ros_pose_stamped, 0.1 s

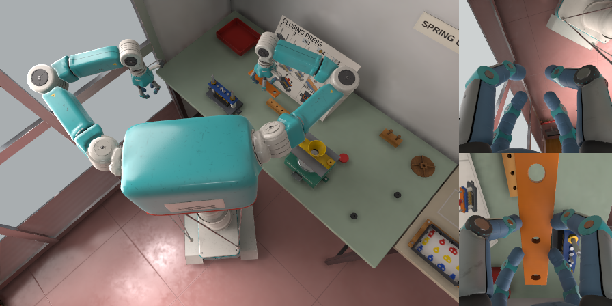R 391 -293 228, 2 -1 -100, 16 99 -1, 44, tips 0 -28 123, 30 0 122, 0 29 123, -28 0 123. L 361 174 285, 0 0 -100, -34 -94 0, 32, tips 0 23 123, 23 0 123, 0 -22 123, -23 0 123. Base. Camera -363 -153 1258, 40 3 -92, -7 -100 -6
right_pose: {position: {x: 0.3910, y: -0.2931, z: 0.2281}, orientation: {x: 0.080, y: 0.997, z: -0.004, w: 0.009}}
right_gripper: {position: 0.0438}
right_thumb: {thumb_x: 0.0000, thumb_y: -0.0278, thumb_z: 0.1228}
right_index: {index_x: 0.0297, index_y: 0.0000, index_z: 0.1224}
right_middle: {middle_x: 0.0000, middle_y: 0.0294, middle_z: 0.1225}
right_ring: {ring_x: -0.0280, ring_y: 0.0000, ring_z: 0.1228}
left_pose: {position: {x: 0.3610, y: 0.1741, z: 0.2848}, orientation: {x: -0.985, y: 0.171, z: -0.001, w: 0.002}}
left_gripper: {position: 0.0319}
left_thumb: {thumb_x: 0.0000, thumb_y: 0.0229, thumb_z: 0.1230}
left_index: {index_x: 0.0230, index_y: 0.0000, index_z: 0.1228}
left_middle: {middle_x: 0.0000, middle_y: -0.0223, middle_z: 0.1234}
left_ring: {ring_x: -0.0228, ring_y: 0.0000, ring_z: 0.1233}
base: {forward: 0.0000, left: 0.0000, turn_left: 0.000}

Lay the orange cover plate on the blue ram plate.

right_pose: {position: {x: 0.4123, y: -0.2443, z: 0.2218}, orientation: {x: 0.071, y: 0.997, z: 0.001, w: 0.008}}
right_gripper: {position: 0.0288}
right_thumb: {thumb_x: 0.0000, thumb_y: -0.0205, thumb_z: 0.1206}
right_index: {index_x: 0.0169, index_y: 0.0010, index_z: 0.1184}
right_middle: {middle_x: 0.0030, middle_y: 0.0174, middle_z: 0.1185}
right_ring: {ring_x: -0.0178, ring_y: 0.0010, ring_z: 0.1197}
left_pose: {position: {x: 0.3606, y: 0.1742, z: 0.2845}, orientation: {x: -0.985, y: 0.171, z: -0.001, w: 0.002}}
left_gripper: {position: 0.0314}
left_thumb: {thumb_x: 0.0000, thumb_y: 0.0227, thumb_z: 0.1237}
left_index: {index_x: 0.0231, index_y: 0.0000, index_z: 0.1227}
left_middle: {middle_x: 0.0000, middle_y: -0.0224, middle_z: 0.1234}
left_ring: {ring_x: -0.0223, ring_y: 0.0000, ring_z: 0.1234}
base: {forward: -0.0002, left: 0.0000, turn_left: 0.000}
